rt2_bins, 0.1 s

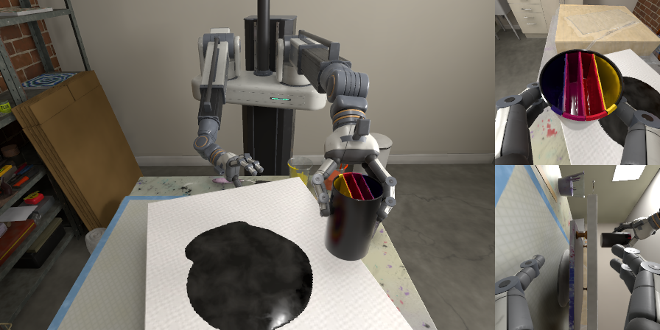R 655 151 969, 54 83 -11, 5 10 99, 98, tips 0 -58 146, 12 57 146, -12 57 146. L 894 393 1137, 80 15 -58, 18 -98 -1, 70, tips 0 47 145, 12 -40 147, -12 -42 147. Camera 1306 340 1463, -81 -26 -53, -29 96 -2

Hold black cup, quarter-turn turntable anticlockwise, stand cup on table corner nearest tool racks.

0 127 129 127 128 128 128 55 128 128 128 128 128 128 128 128 128 128 128 128 128 128 128 143 128 128 128 128 128 128 128 128 128
